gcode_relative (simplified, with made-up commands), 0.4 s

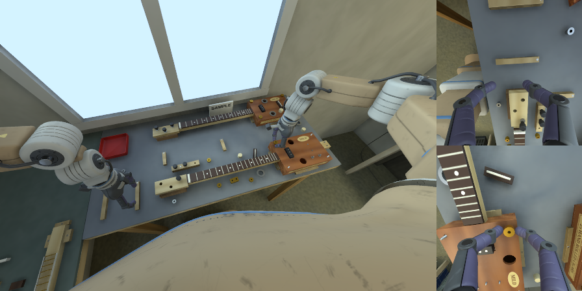R 393 -384 65, 0 0 -100, 99 -16 0, 21, tips 0 -19 146, 0 18 146. L 296 250 102, 0 0 -100, 100 0 0, 47, tips 0 32 146, 0 -32 146. Base. Head -14 57. Camera 84 -18 647, 52 -13 -84, -25 -97 0

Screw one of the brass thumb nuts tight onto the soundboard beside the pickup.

T1 G91 G1 X-0.3 Y0.9 Z0.6 A0.0 B0.0 C50.3 S24.1
T2 G91 G1 X0.0 Y0.0 Z0.0 A0.0 B0.0 C0.0 S47.5
